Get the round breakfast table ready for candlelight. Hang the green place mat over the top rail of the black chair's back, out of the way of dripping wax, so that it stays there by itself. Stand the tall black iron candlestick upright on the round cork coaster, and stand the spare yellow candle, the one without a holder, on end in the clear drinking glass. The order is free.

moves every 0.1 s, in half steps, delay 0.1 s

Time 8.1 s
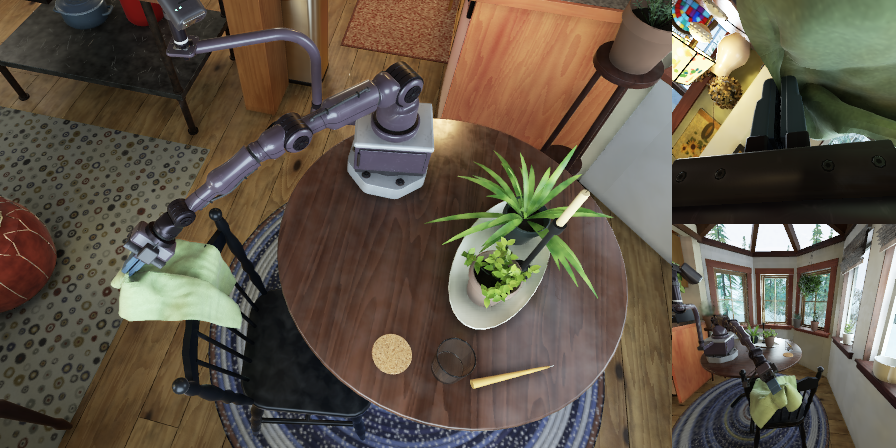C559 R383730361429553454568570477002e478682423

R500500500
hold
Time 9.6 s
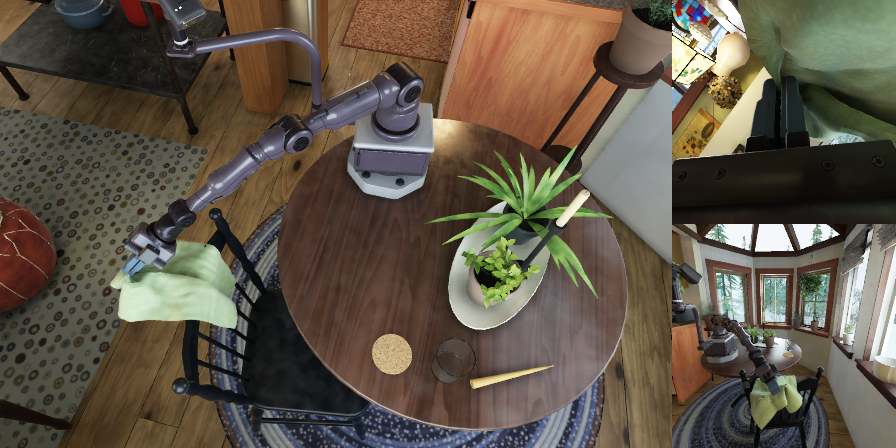C559 R383730361429553453567570477002e478682423

hold
hold
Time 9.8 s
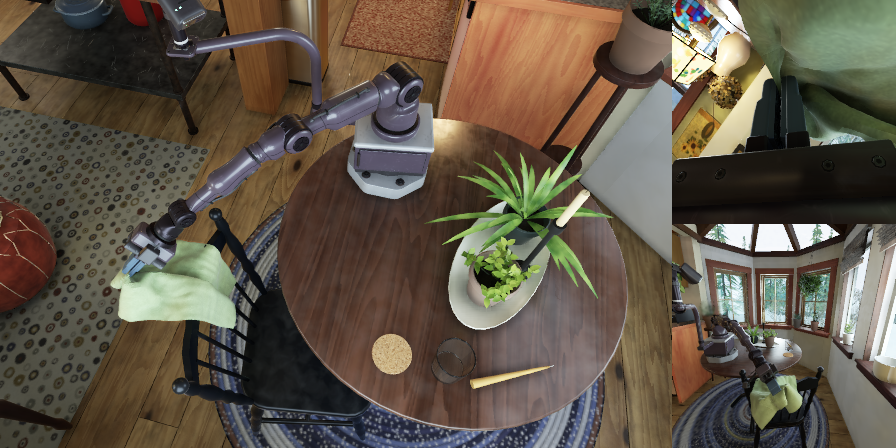C559 R383730361429553453567570477002e478682423

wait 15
R500500500500500500534
hold
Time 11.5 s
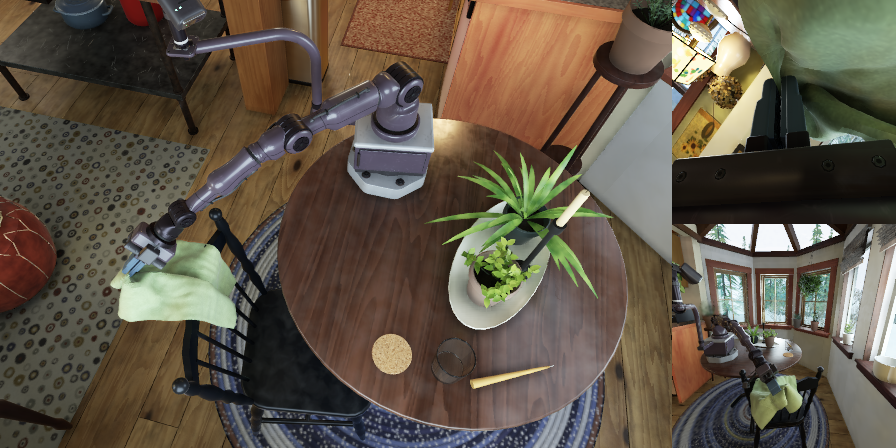C559 R383730361429553453567570477012e478682423

hold
hold
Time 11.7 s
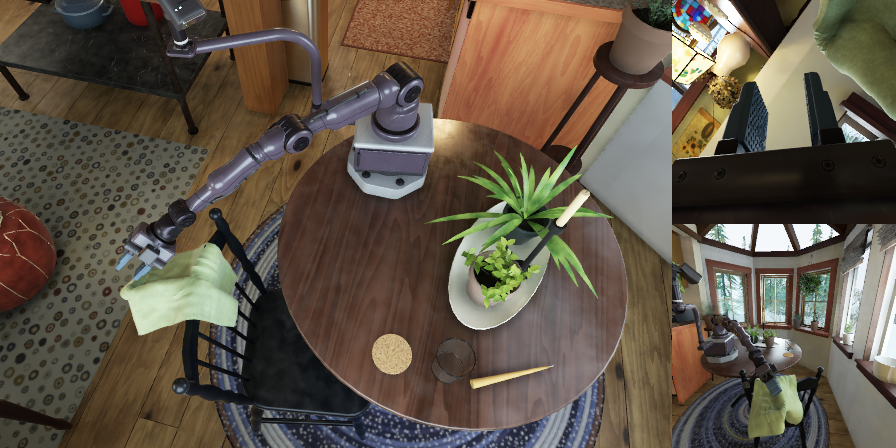C559 R383730361429553453567570477036e478682423

hold
hold
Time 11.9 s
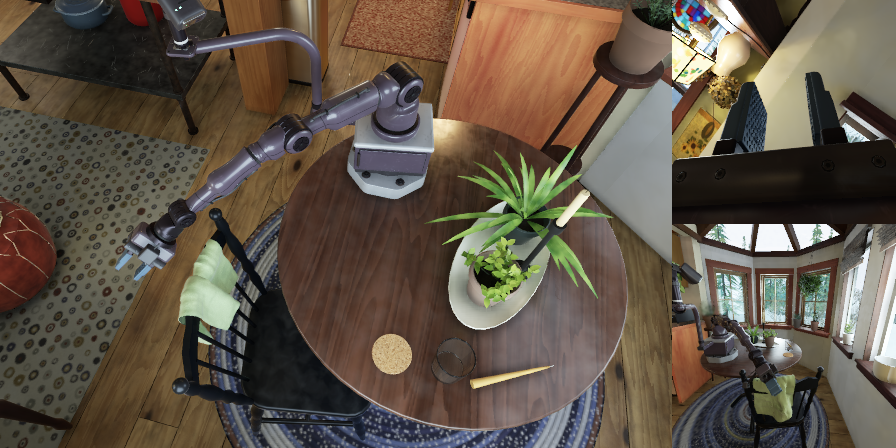C559 R383730361429553453567570477036e478682423

hold
hold
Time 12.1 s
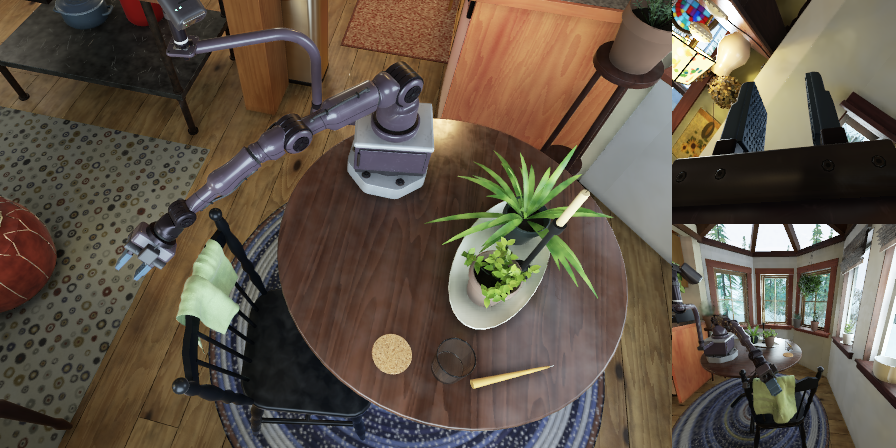C559 R383730361429553453567570477036e478682423

hold
hold
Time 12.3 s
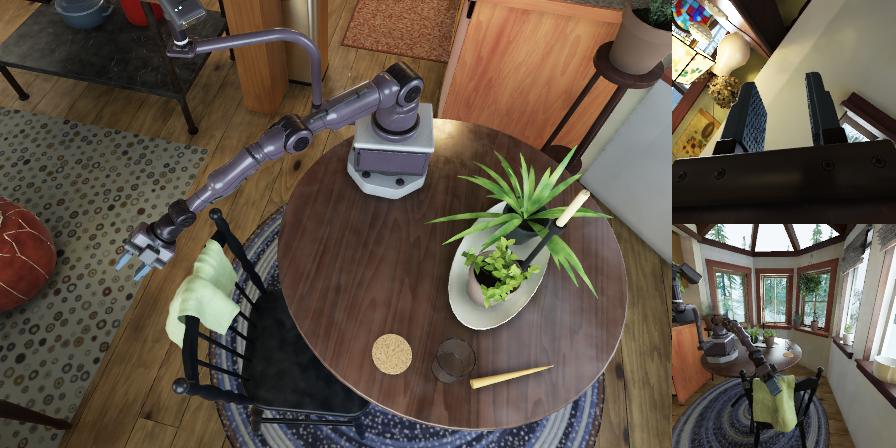C559 R383730361429553453567570477036e478682423

hold
hold
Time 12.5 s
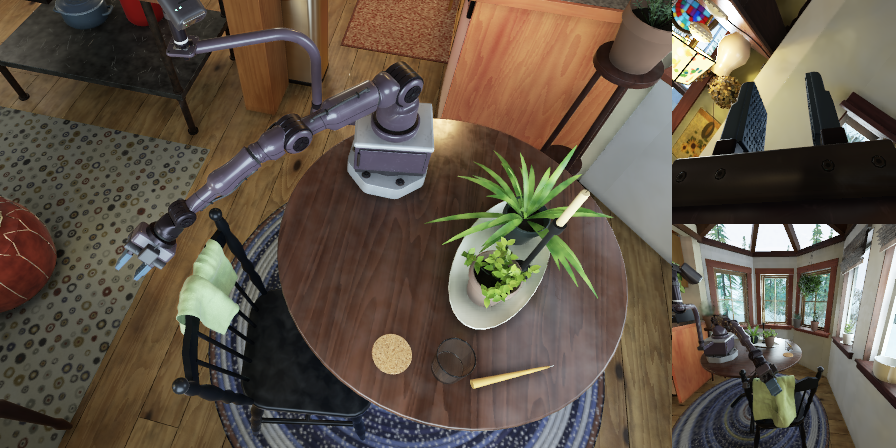C559 R383730361429553453567570477036e478682423

hold
hold
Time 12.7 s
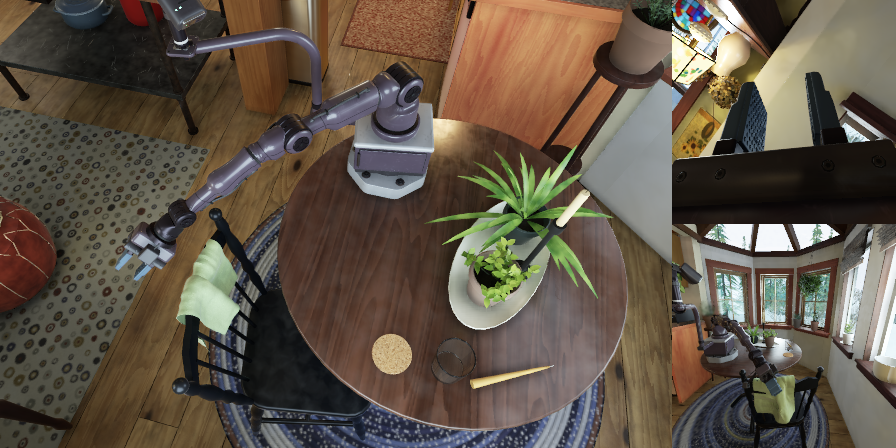C559 R383730361429553453567570477036e478682423

hold
hold
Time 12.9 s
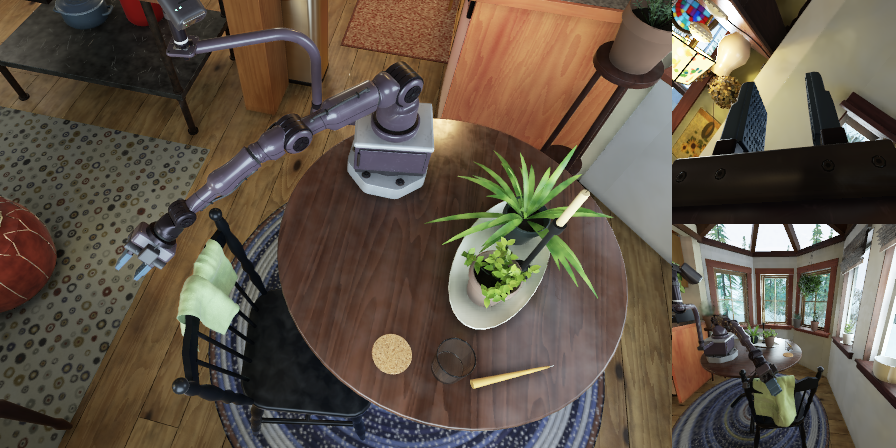C559 R383730361429553453567570477036e478682423

hold
hold
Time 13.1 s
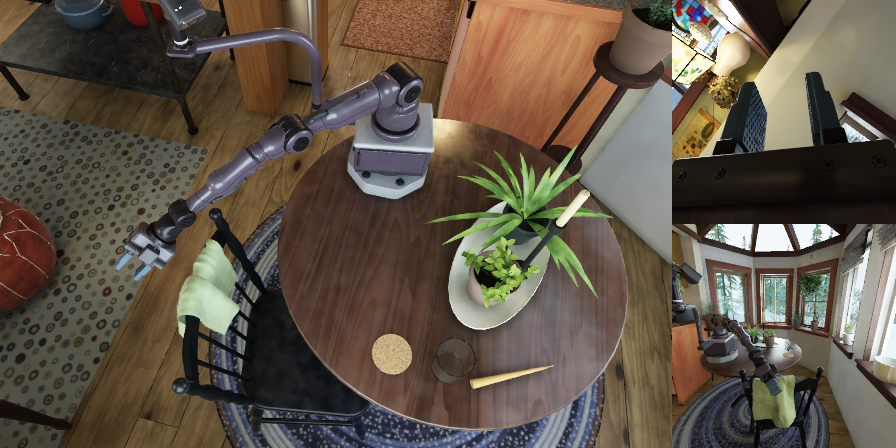C559 R383730361429553453567570477036e478682423

hold
hold
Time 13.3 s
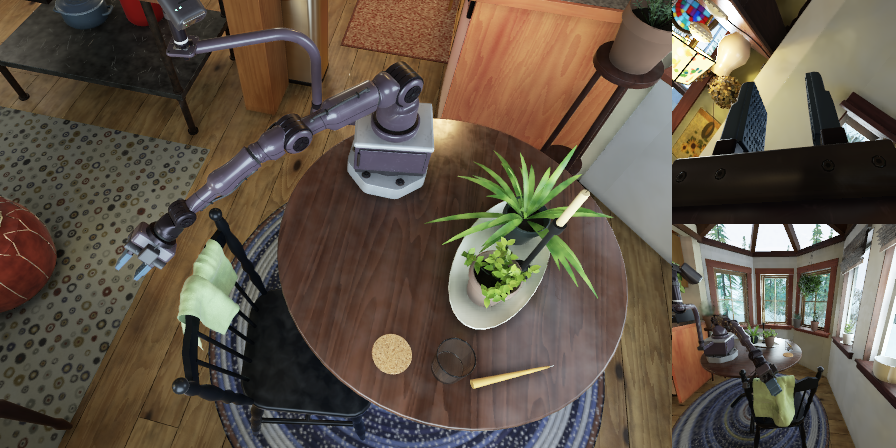C559 R383730361429553453567570477036e478682423

hold
R520478497505498493500
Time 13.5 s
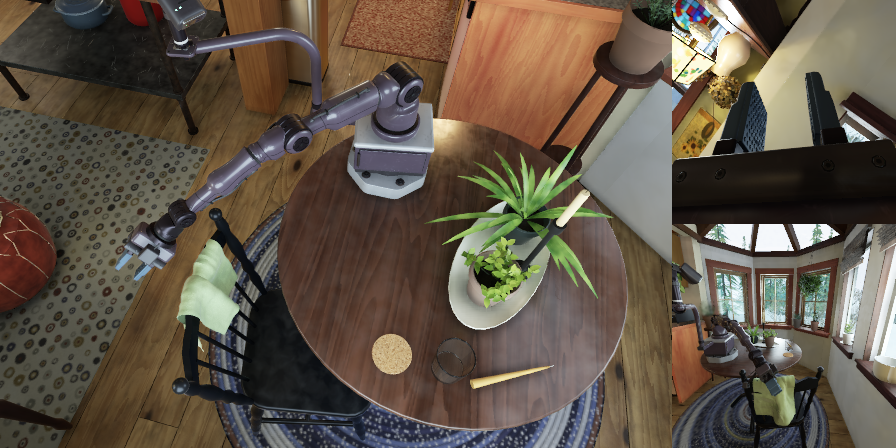C559 R383730361429553453567570477036e478682423

R544454495510496484500
R565436492516492480500
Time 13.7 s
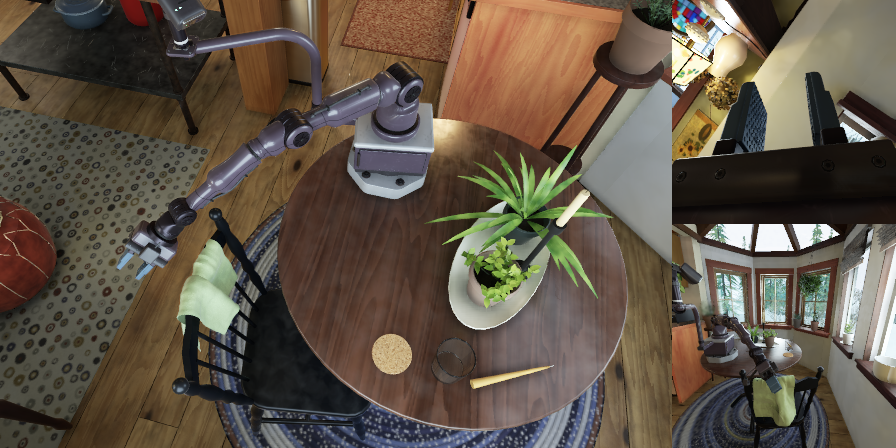C559 R388725360433558454571567480036e479672422

R576432491519490477500
R585432488519488477500
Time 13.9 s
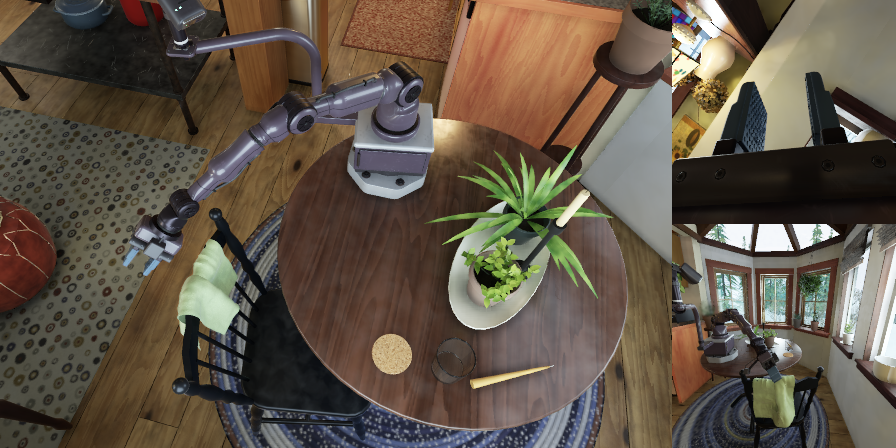C559 R396718359439566456577562488036e483660422

R592438487518488479500
R600450483517484483500
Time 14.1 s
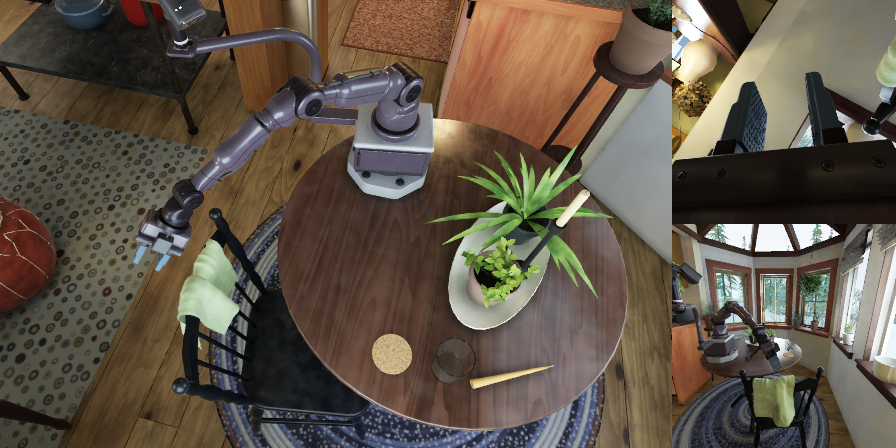C559 R406711358447574458582557495036e488650422

R605462481515482488500
R608476478511480493500
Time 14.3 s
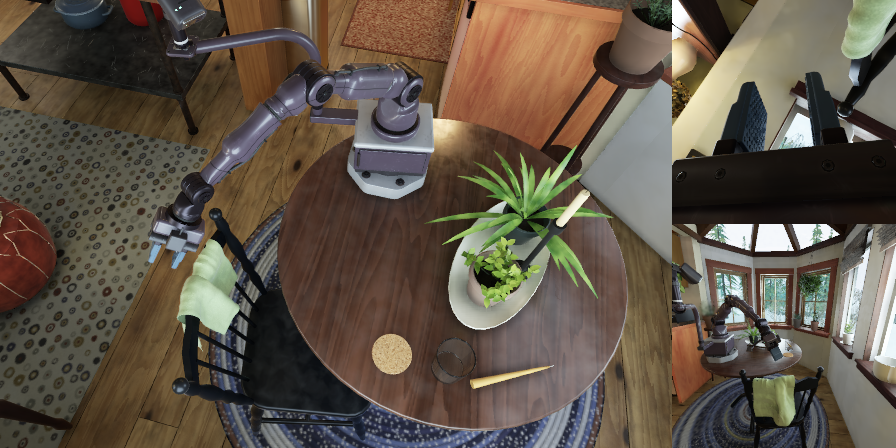C559 R417706356453578459585553504036e493642422

R610486478508478496500
R611492476506476500500
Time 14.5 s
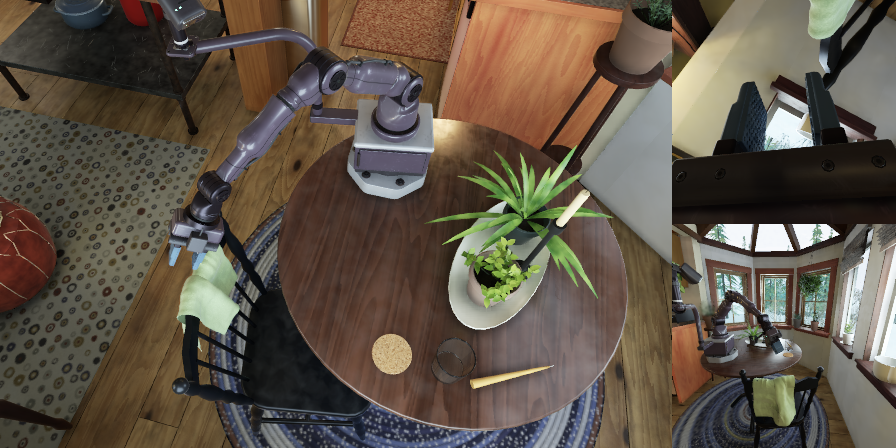C559 R429704353457580457585552512036e499635423

R611494475506476502500
R611496475506476500500
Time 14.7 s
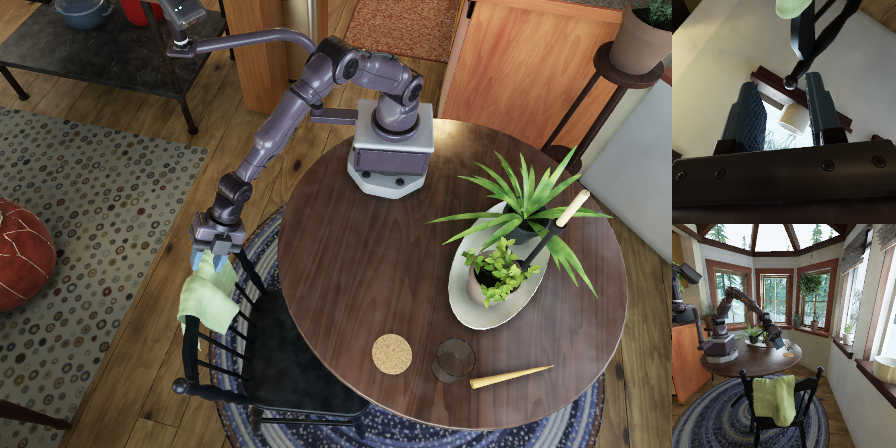C559 R441704351460580455582553521036e504631423

R611498476506476500500
R611498476506476502500
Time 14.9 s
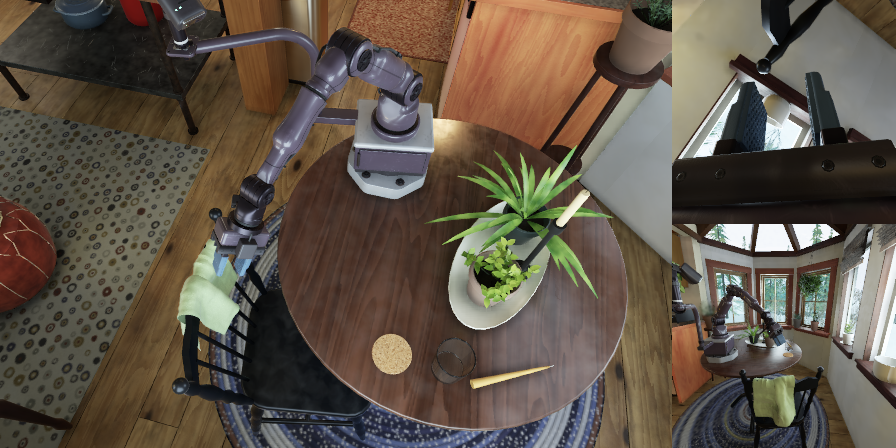C559 R454703348464581454580552530036e509627424

R611496476506476502500
R609496476506476502500
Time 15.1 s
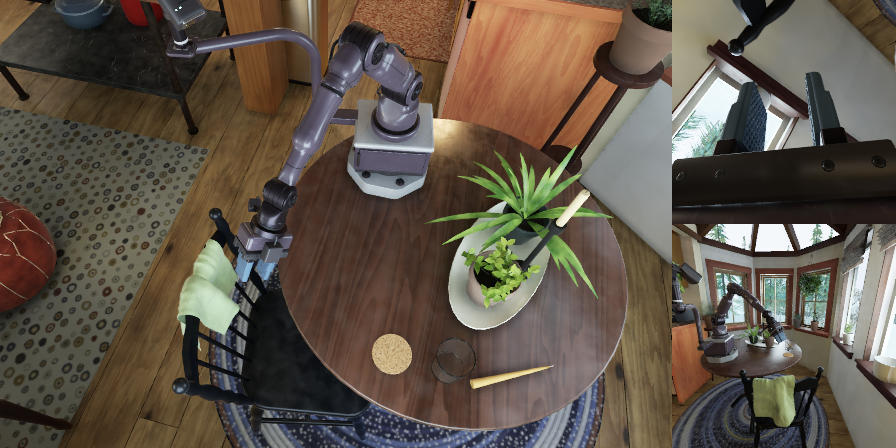C559 R466703345468582452576552538036e515624424

R609498476506476502500
R611498476506476502500
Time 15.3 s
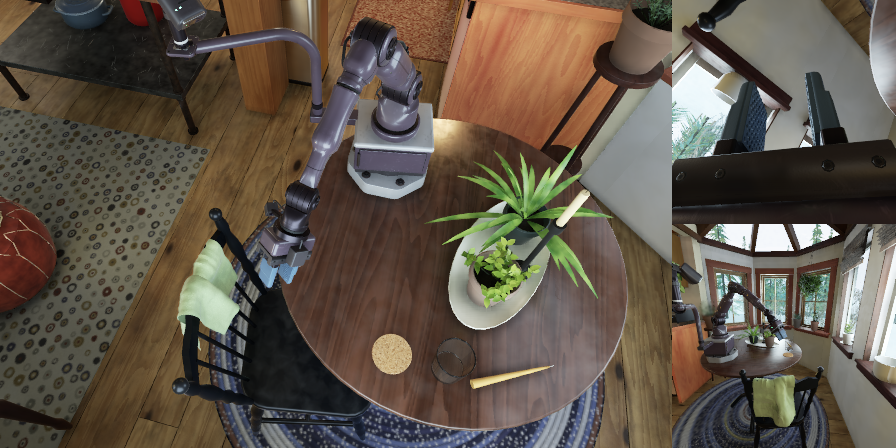C559 R478703343471582451572552546036e520622423

R611498476505474504500
R609500476505474504500
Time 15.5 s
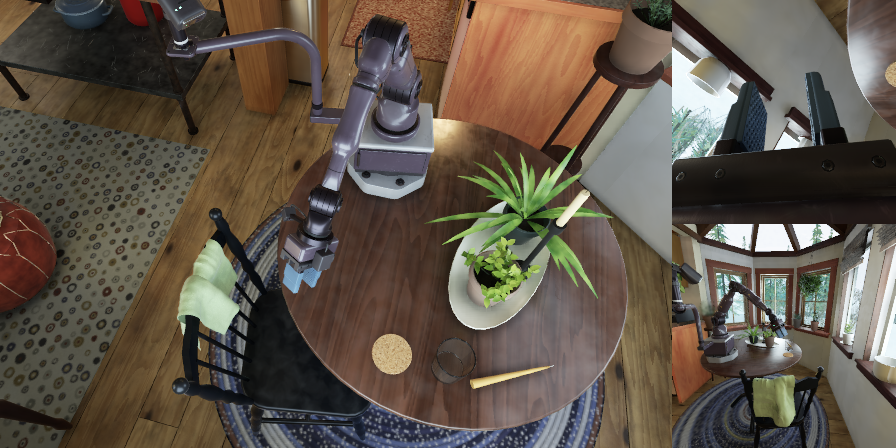C559 R490702340475583450566553554036e525621423

R609500476503474503500
R611498476503472503500
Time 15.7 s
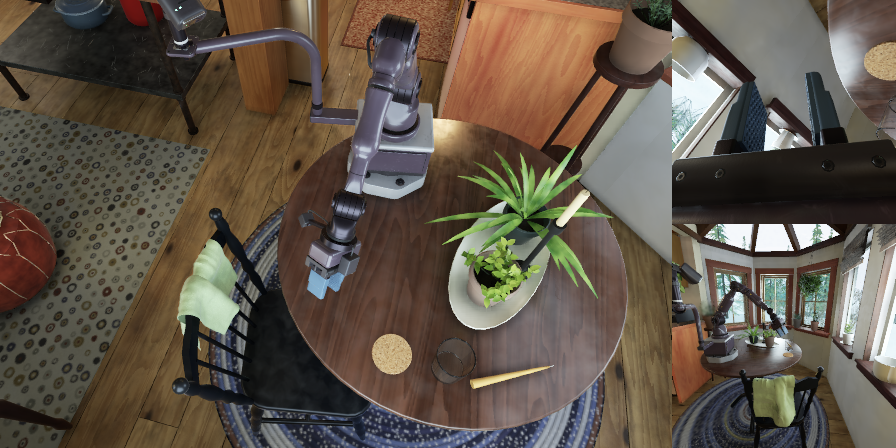C559 R502702337478583449560553561036e529620423

R611500476505472504500
R611500476505472504500
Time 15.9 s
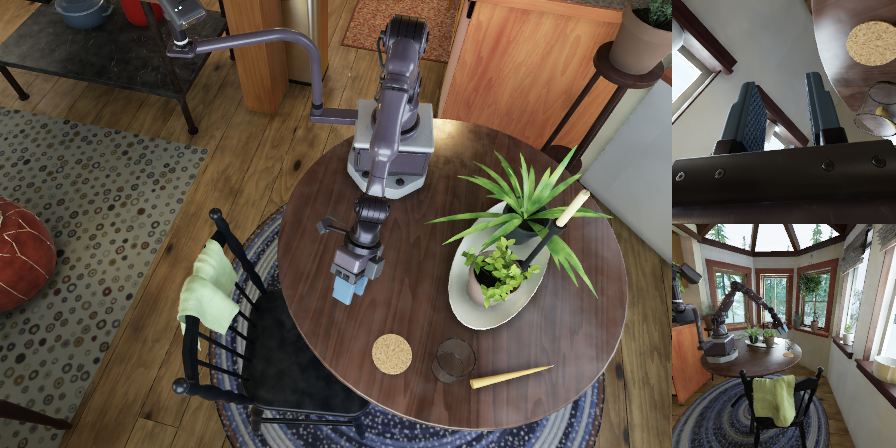C559 R515702335482584448552553567036e533620422

R611500476505472504500e538506488
R609502476503472503500e537508486
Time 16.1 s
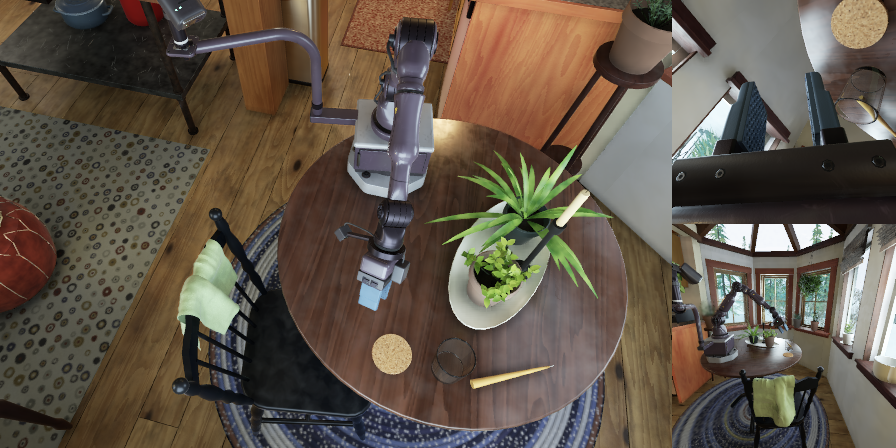C559 R527702332487584448543552574036e538621421

R609506476503472503500
R610510474503474503500
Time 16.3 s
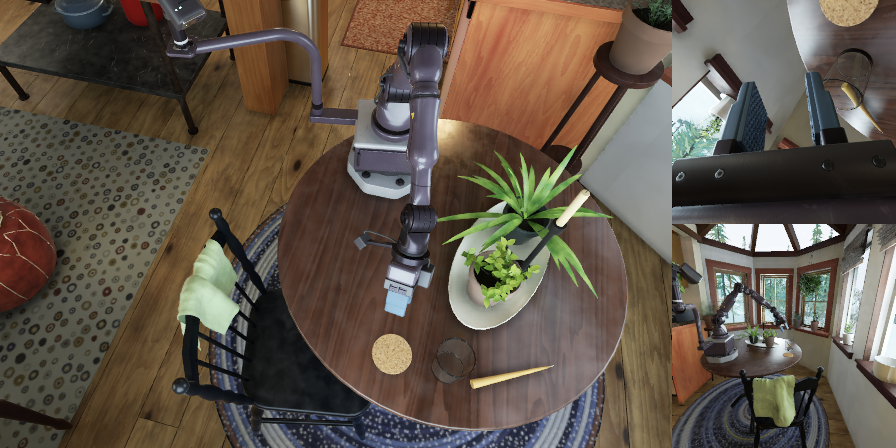C559 R539703330491585448535552578036e541622419

R608514473503476503500
R604520472503476503500
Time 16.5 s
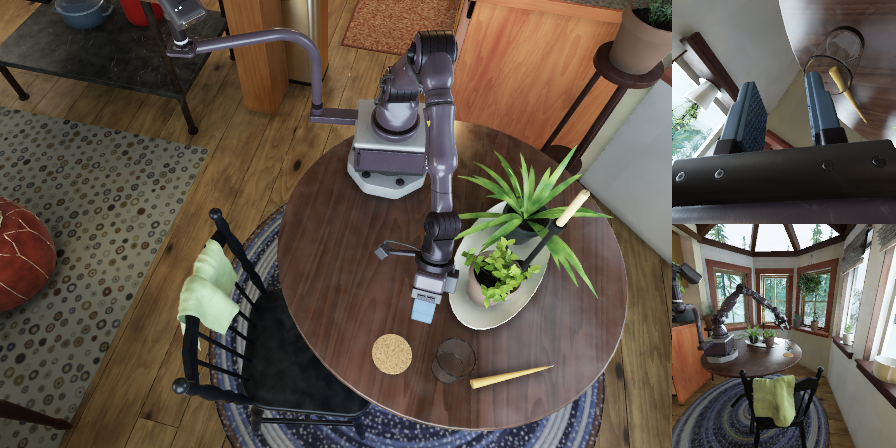C559 R551704327495586449526551582036e545625416

R605524470503476503500
R603530467502478505500
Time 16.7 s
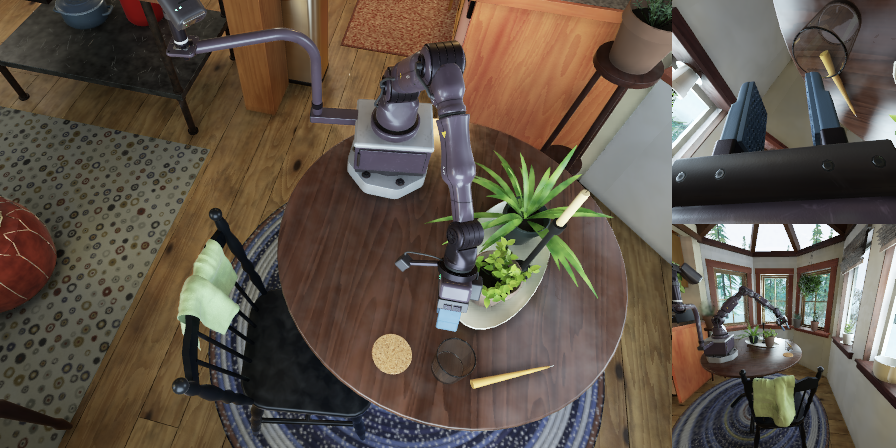C559 R563707323498586449518550585036e549629412

R600534466501480504500
R598538465501482503500
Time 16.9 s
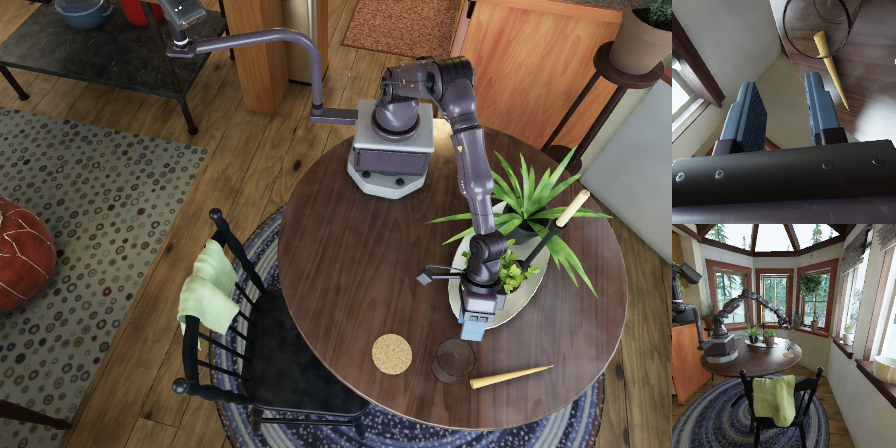C559 R574711319500587450510550586036e554634408

R598542465501482503500
R596542465501482503500
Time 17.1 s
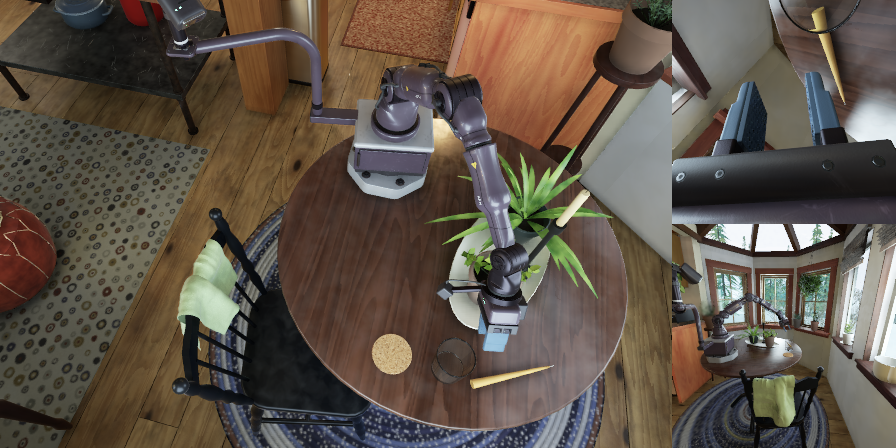C559 R585715316503587451504549587036e559642403

R594542464501482504500
R591544467501482504500
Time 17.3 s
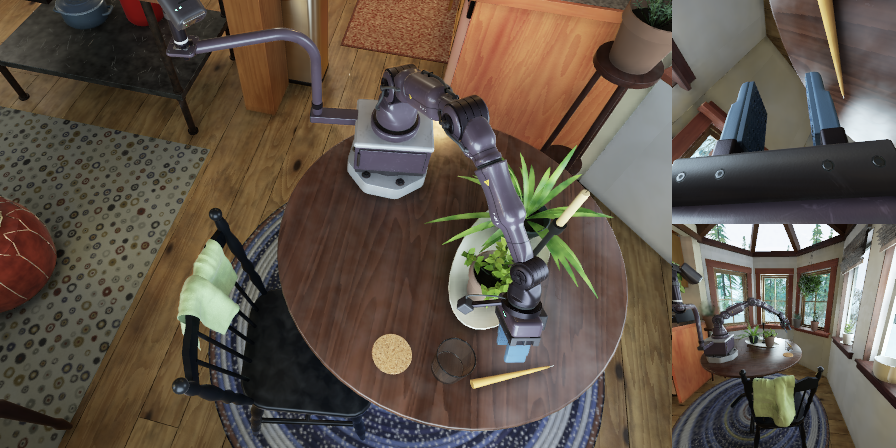C559 R595720312504587452497549587036e564651399

R584546473501482503500
R571560486499484502500
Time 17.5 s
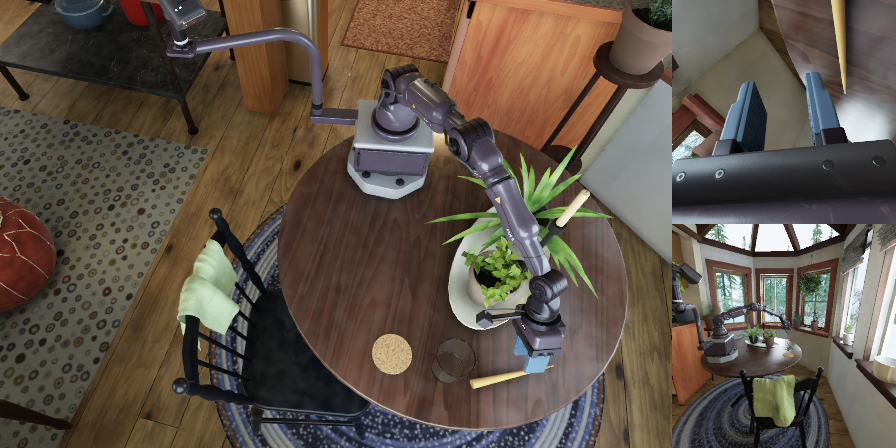C559 R605725309507588453490548587036e569663397

R557580502499486502500
R535586515499490502500
